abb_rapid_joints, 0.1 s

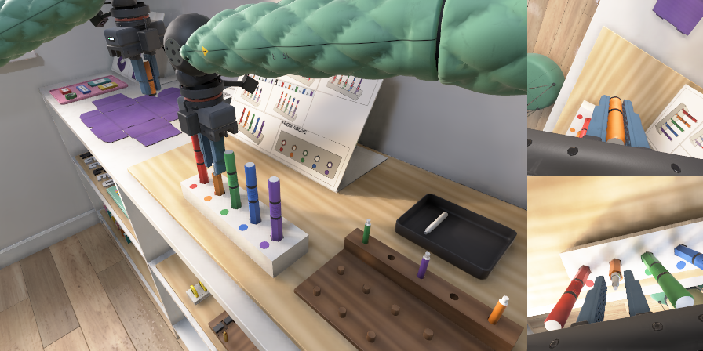R joints 108 0 -96 94 -72 83 -77, 606 304 120, 0 0 -100, -18 -98 0, 24. L joints 104 76 -81 110 100 -109 132, 643 519 218, 0 0 -100, 99 11 0, 17. Torso joints 486. Camera 277 -103 435, 62 55 -56, 63 -78 -6
T_ROB_R: MoveAbsJ [108.4,-0.5,-95.5,94.2,-72.5,82.8,-76.8], vmax, fine, tool0;
T_ROB_R: g_MoveTo 24.4;
T_ROB_L: MoveAbsJ [103.9,75.7,-81.4,109.6,100.4,-109.4,131.9], vmax, fine, tool0;
T_ROB_L: g_MoveTo 16.9;
Set_torso [485.9];

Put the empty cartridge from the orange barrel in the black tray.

T_ROB_R: MoveAbsJ [108.3,-0.5,-95.5,94.2,-72.4,82.9,-76.8], vmax, fine, tool0;
T_ROB_R: g_MoveTo 0.4;
T_ROB_L: g_MoveTo 11.0;
